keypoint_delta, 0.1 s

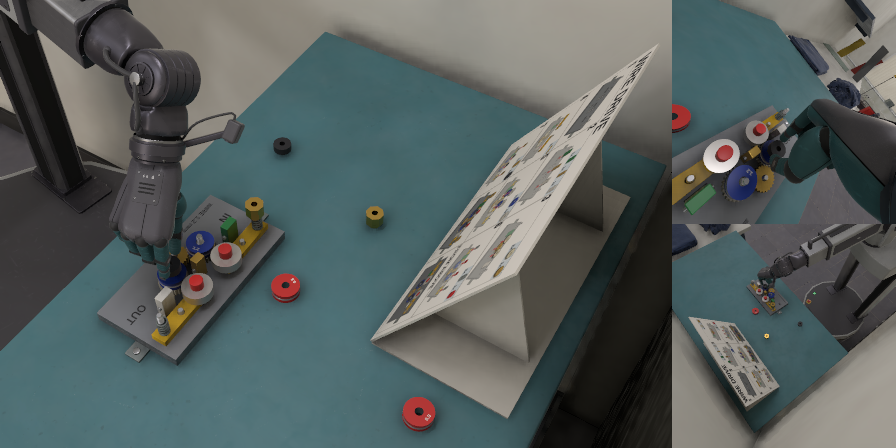R -207 820 616, -1 100 1, -20 1 -98, 6, tips 16 29 122, 15 69 123, 7 32 72, -8 29 66, -17 31 57. Base. Camera 890, 1 77 63, 100 -1 0

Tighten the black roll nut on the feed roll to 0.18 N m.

R499499500486499506514500496t500496500i500503500m500500504r500500502l500501504 B500500500
